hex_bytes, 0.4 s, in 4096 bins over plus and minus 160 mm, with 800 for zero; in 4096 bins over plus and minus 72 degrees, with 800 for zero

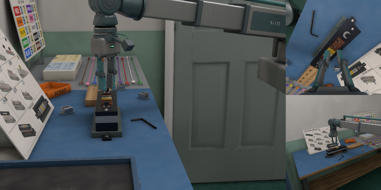R -102 245 1050, 0 100 0, -68 0 -73, 20. Base. Camera 1217, 0 25 97, 100 0 0

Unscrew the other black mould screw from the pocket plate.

9E69248D78037FAAF6CB5800800800
